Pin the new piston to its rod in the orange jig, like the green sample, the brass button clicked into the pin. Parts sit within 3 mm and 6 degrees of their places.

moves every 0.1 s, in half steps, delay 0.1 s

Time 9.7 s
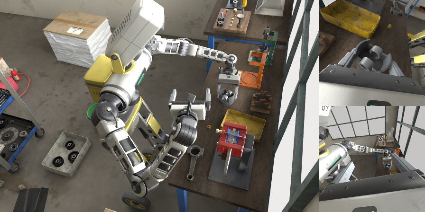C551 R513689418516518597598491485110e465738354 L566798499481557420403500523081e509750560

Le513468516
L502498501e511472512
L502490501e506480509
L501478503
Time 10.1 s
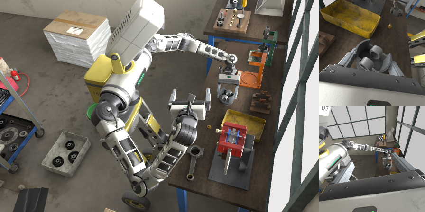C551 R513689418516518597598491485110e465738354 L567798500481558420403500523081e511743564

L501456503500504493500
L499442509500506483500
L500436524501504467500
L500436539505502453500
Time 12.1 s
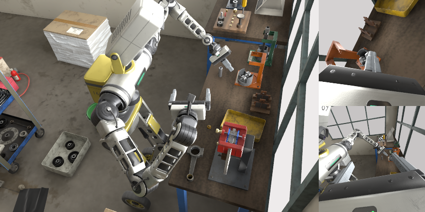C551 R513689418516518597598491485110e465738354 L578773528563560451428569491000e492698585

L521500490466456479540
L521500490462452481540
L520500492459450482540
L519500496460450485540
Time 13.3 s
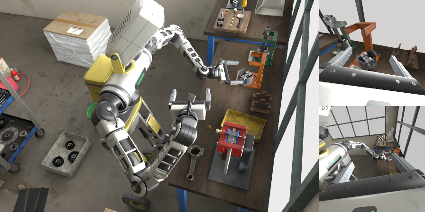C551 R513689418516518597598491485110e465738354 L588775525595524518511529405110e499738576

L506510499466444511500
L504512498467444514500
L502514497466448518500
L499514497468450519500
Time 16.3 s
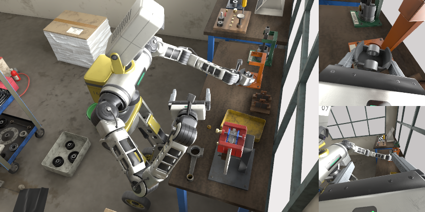C551 R513689418516518597598491485110e465738354 L601794536560557556568500427081e511757549

L500500500500500500490
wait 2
L500492500
L502484501500504500500
L506478502500512500500
L508480503498522499500
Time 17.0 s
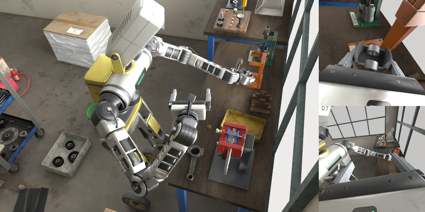C551 R513689418516518597598491485110e465738354 L602793537561557554566500425081e511757550

L508486503501532498500
L509492504501536498500
L511498502500538500500
L512498503500538500500
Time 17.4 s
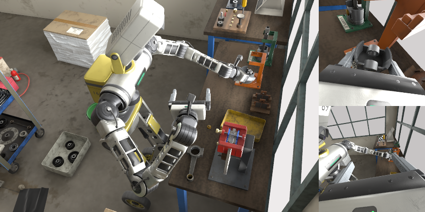C551 R513689418516518597598491485110e465738354 L604791537573557539547500412081e507753558

L509500504500540500500
L509500501500540500500
L508500503500538500500
L508500503501538498500
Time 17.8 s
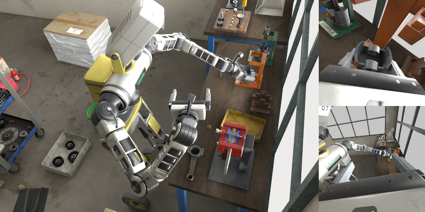C551 R513689418516518597598491485110e465738354 L606791538581557516519500402081e504746568

L508502503501540498500
L508504503500540500500
L508502503500538500500
L506500502500536500500
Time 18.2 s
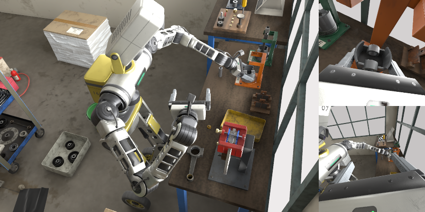C551 R513689418516518597598491485110e465738354 L608792538581557489487500401081e503736575

L503502499500532500500
L503500502498526499500
L502498504
L501496503501504498500
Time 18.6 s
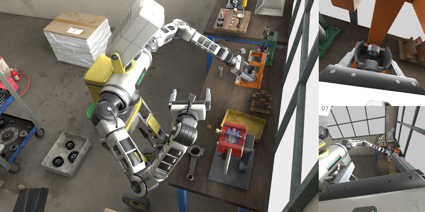C551 R513689418516518597598491485110e464738354 L609793539578557474469500405081e505730576

L498498499
hold
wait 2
L501498498
L504500498
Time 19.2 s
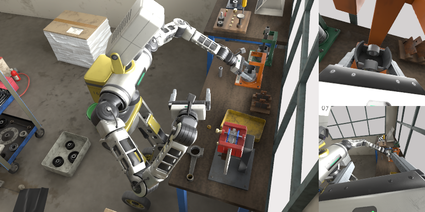C551 R513689418516518597598491485110e465738354 L609793539578557474468500405081e505729576

L505502496
L505502496
L505502496
L503504499
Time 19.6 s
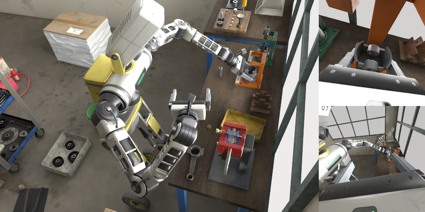C551 R513689418516518597598491485110e465738354 L610794538578557474468500405081e507730575

L500508500
L500508500
L500506500
hold
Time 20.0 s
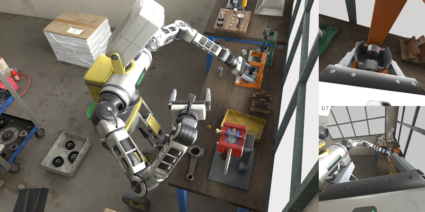C551 R513689418516518597598491485110e465738354 L610795538578556474468500405081e507731574

hold
hold
L500498500
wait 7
L500500500500500500524
hold
hold
hold
hold
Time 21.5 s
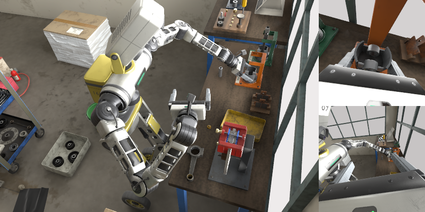C551 R513689418516518597598491485110e465738354 L610795538578557474468500405089e507731574

hold
L497500501
L492496502
L484492506
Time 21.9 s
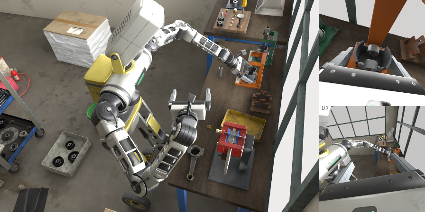C551 R513689418516518597598491485110e464738354 L610795538578557474468500405105e507731574

L470482511
L457472514
L444464515499498502500
L438462509497498505500
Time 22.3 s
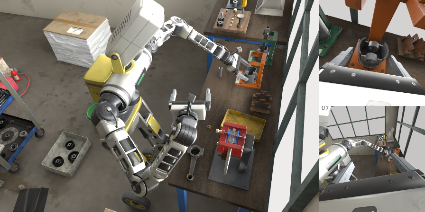C551 R513689418516518597598491485110e465738354 L601790541578557474469500405105e499725581

L431468494492496509500
L427474479485496512500
L414482459479492517500
L404484442474490524460
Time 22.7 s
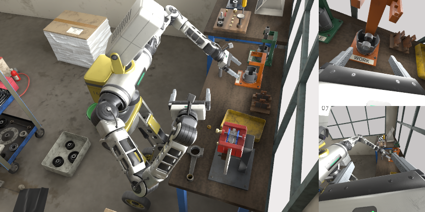C551 R513689418516518597598491485110e465738354 L585784537574561472473488404105e495709585

L398486433471488529460
L400488430470486530466
L404492425470482533500
L408494418469482535500
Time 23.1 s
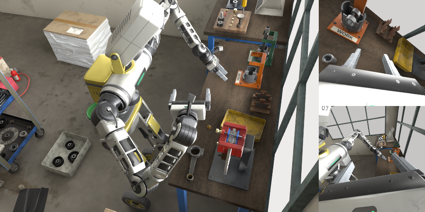C551 R513689418516518597598491485110e465738354 L566781523565568465485467407054e494699585

L413496411470482537500
L414498405471480539500
L418500400473480540500
L423500399475478541500
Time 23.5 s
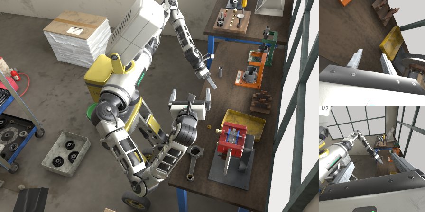C551 R513689418516518597598491485110e465738354 L547780504551576459511447416054e495701584

L429502398476478542500e498660482
L433502396479478541500e510666453
L435504393481478543500e519662426
L436504391482476544500
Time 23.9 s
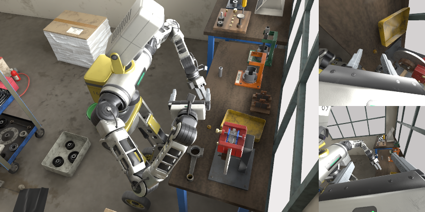C551 R513689418516518597598491485110e465738354 L532780482534581452541442430054e495732580

L442506390484476545500
L448508387487474544500
L455510385490474544500
L461512384491476545500
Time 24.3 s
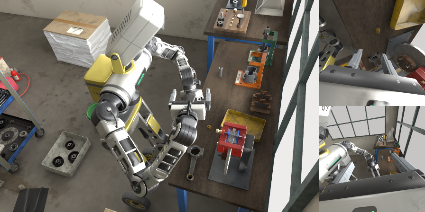C551 R513689418516518597598491485110e465738354 L519782455514584448573456449054e502764550

L472514382493476546500
L478516379493474546500e494540370
L487518380497474544500
L494520387499478540500
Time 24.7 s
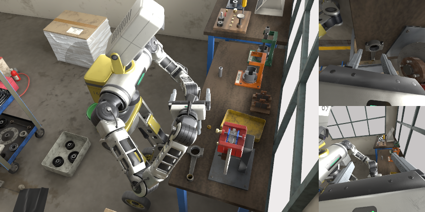C551 R513689418516518597598491485110e465738354 L514786430495584446592483466054e502773522

L501516409499482530500
L503512435499486523500
L505506465
L503502488499498504500
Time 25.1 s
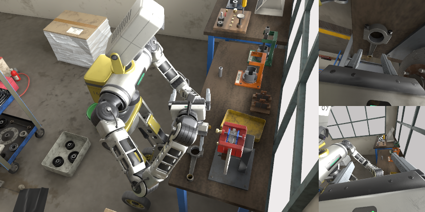C551 R513689418516518597598491485110e465738354 L514788415486582445597500475054e502773509

hold
hold
hold
L501508498
L500520493
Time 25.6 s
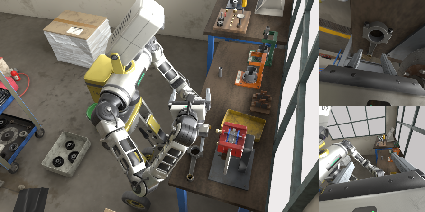C551 R513689418516518597598491485110e465738354 L515788415485582445597500475054e502773508

L498534484498500499500
L499546477
L496550473
L492546473
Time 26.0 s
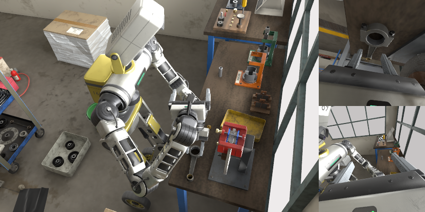C551 R513689418516518597598491485110e465738354 L515795412486582444597500475054e500773507

L493534478501498498500
L496524485
L498512492
hold
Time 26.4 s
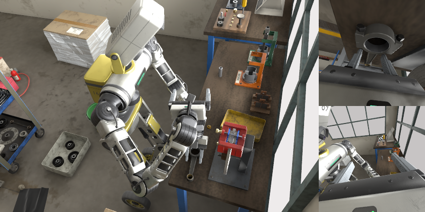C551 R513689418516518597598491485110e465738354 L513804407486582444597499476054e498774504

hold
L500500500500500500460
L500500500500500500460
L500500500500500500460
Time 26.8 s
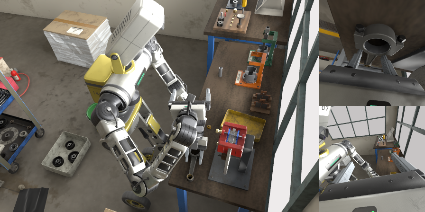C551 R513689418516518597598491485110e465738354 L513804407487582444597499476031e498774504

L502500501500500500476
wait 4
L502490501
L502478501
L507456505498502496500
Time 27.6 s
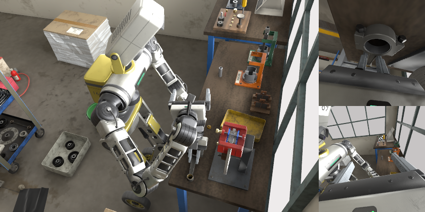C551 R513689418516518597598491485110e465738354 L513803407486582445597500476024e498774504

L517442514498504492500
L538432536498510484500
L559430555498516474500e541482535
L574434570498518467500
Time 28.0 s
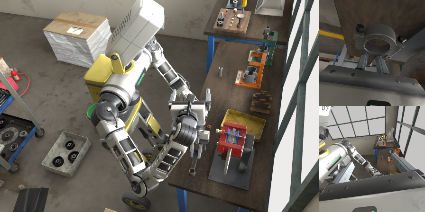C551 R513689418516518597598491485110e465738354 L519791412491583444595491471024e505771508

L579440580500520464500
L581442587503522461500
L577446589504524459500
L575450589505522460500
